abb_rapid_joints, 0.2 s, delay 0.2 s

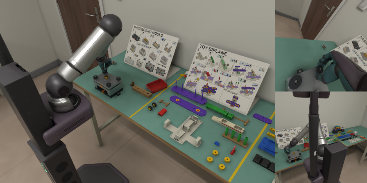R joints 11 58 49 111 51 -23 -90, 489 278 104, 2 3 -100, 74 67 4, 24, tips 15 25 125, 24 64 126, 6 65 126, -10 40 66, -22 39 59. Torso joints 752. Base. Camera -232 -829 941, 52 58 -63, 69 -72 -8
MoveAbsJ [11.3,57.7,49.0,110.6,51.5,-22.8,-90.3], vmax, fine, tool0;
g_MoveTo 24.2;
Set_thumb [15.3,25.3,124.9];
Set_index [24.0,63.9,125.9];
Set_middle [6.1,65.0,126.4];
Set_ring [-10.1,40.1,65.9];
Set_little [-21.6,38.7,59.3];
Set_torso [752.0];
Set_base [0.0,0.0,0.0];

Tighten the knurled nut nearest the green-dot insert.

MoveAbsJ [11.3,57.7,49.0,110.7,51.4,-22.9,-90.2], vmax, fine, tool0;
g_MoveTo 6.0;
Set_thumb [17.3,48.4,117.7];
Set_index [22.1,53.6,122.1];
Set_middle [6.1,52.6,120.9];
Set_ring [-10.1,40.1,61.5];
Set_little [-20.5,40.0,55.8];
Set_base [-0.1,-0.1,0.0];
